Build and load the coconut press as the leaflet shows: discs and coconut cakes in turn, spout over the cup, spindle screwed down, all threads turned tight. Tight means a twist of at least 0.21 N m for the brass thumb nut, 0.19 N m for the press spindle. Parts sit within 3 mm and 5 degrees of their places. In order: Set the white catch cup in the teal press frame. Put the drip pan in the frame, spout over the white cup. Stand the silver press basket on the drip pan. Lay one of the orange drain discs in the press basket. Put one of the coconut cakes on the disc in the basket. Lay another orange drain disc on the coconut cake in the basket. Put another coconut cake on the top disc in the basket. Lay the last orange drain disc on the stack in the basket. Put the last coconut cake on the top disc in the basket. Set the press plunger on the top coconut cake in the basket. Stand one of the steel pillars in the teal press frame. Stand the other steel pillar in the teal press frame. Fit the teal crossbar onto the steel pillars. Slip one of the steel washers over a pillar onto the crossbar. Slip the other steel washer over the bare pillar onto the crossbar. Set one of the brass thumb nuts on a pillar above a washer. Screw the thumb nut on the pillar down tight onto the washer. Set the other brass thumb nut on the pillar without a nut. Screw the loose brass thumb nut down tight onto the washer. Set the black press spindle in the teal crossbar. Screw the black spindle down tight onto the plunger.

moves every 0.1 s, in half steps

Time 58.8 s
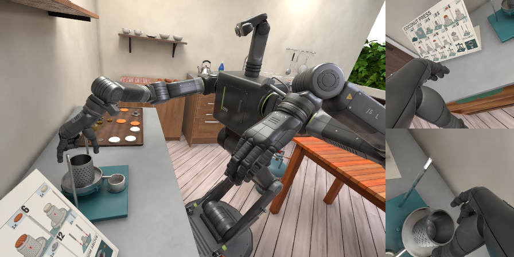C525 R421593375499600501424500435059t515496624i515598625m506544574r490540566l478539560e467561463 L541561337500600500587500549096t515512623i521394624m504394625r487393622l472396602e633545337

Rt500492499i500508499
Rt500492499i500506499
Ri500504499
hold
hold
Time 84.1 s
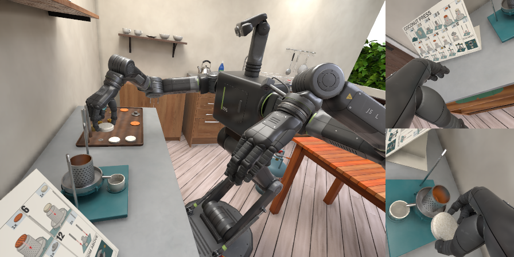C525 R430578399500600501454501411034t515511625i515576626m506543572r490540564l479539558e456562493 L541561337500600500587500549096t515512623i521394624m504394625r487393622l472396602e633545337

R468488399498504502500
R466502405498504500500
R466518413
R471536432498502502500
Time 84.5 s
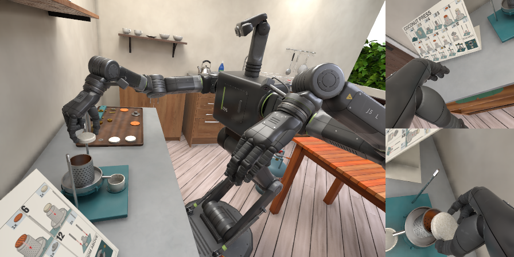C525 R424579380501600501453501412034t515511625i515576626m506543572r490540564l479539558e462555471 L541561337500600500587500549096t515512623i521394624m504394625r487393622l472396602e633545337

R477548454
R486550478498502502500
R492544494
R496530502498502502500t500504499i501497499
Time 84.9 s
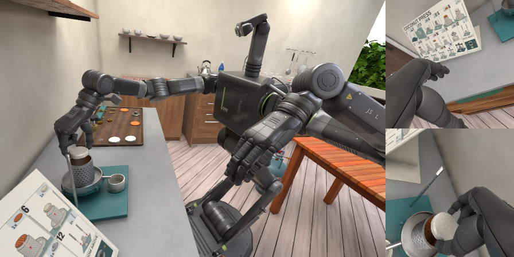C525 R421589373500600500452501413034t515511625i515576626m506543572r490540564l479539558e466556463 L540561337500600500587500549096t515512623i521394624m504394625r487393622l472396602e632545337

R498520504
Rt499503500
Rt500502500i500497500
R500498502
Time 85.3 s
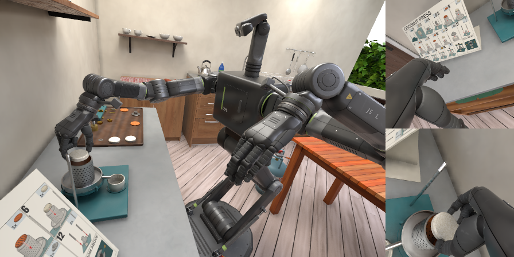C525 R421591373500600500451500413033t515511624i515576625m506543572r490540564l479539558e466558464 L541561337500600500587500549096t515512623i521394624m504394625r487393622l472396602e633545337

hold
hold
R502500504
R502502504
hold
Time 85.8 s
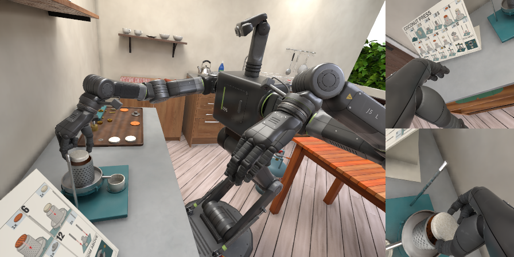C525 R421592374500600500451500413033t515511624i515576626m506543572r490540564l479539558e466559464 L541561337500600500587500549096t515512623i521394624m504394625r487393622l472396602e633545337

R500500504
hold
hold
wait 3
R502498506
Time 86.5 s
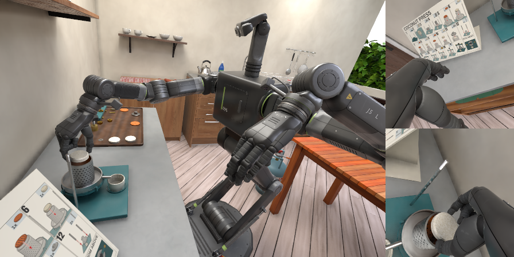C525 R421592374500600500451500413033t515511624i515575626m506543572r490540564l479539558e466559464 L541561337500600500587500549096t515512623i521394624m504394625r487393622l472396602e633545337

hold
R502498506
hold
hold
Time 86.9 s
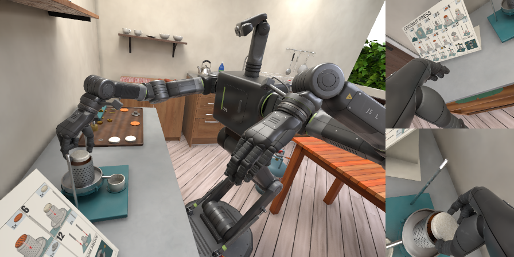C525 R421593374500600500451500413033t515511624i515575626m506543572r490540564l479539558e465560465 L541561337500600500587500549096t515512623i521394624m504394625r487393622l472396602e633545337

hold
R500498502
hold
R500498500
R500502500
R502506502
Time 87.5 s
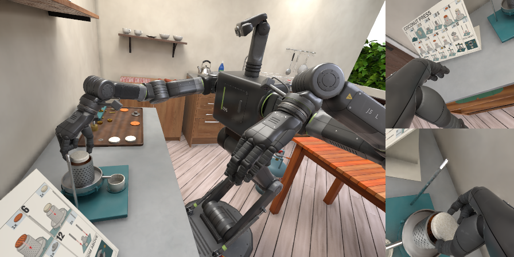C525 R421593374500600500451500413033t515511624i515575626m506543572r490540564l479539558e466559464 L541561337500600500587500549096t515512623i521394624m504394625r487393622l472396602e633545337

R500506504
R500502504
hold
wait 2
Rt501502500i499499500
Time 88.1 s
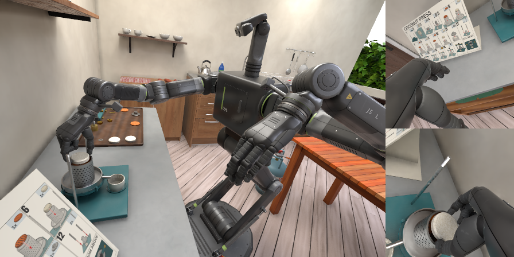C525 R421594374500600500451500413033t515511624i515575626m506543572r490540564l479539558e466560465 L541561337500600500587500549096t515512623i521394624m504394625r487393622l472396602e633545337

Rt501497501i499507501
Rt501491501i500517501m500500501
Rt500482500i501526499m500500502r500500501l500500501
Rt500480498r500500502
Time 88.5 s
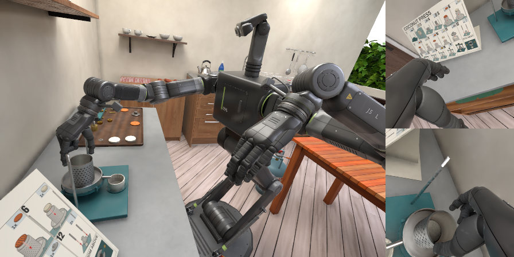C525 R421594374500600500451500413045t516505625i515588627m506543572r490540564l479539558e466560465 L541561337500600500587500549096t515512623i521394624m504394625r487393622l472396602e633545337

Ri500512497m500500502l500500502
hold
hold
Ri500503499
R500490502t499505501i500494501
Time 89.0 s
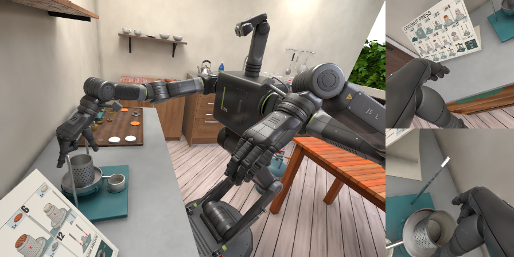C525 R421594374500600500451500413070t515488623i515604624m506543574r490540566l478539560e466560465 L541561337500600500587500549096t515512623i521394624m504394625r487393622l472396602e633545337

R500472502t499510501i500488501
R504450508t500513501i500488501
R506434518t500511499i500489493e488466512
R513430540t500510493i500489487
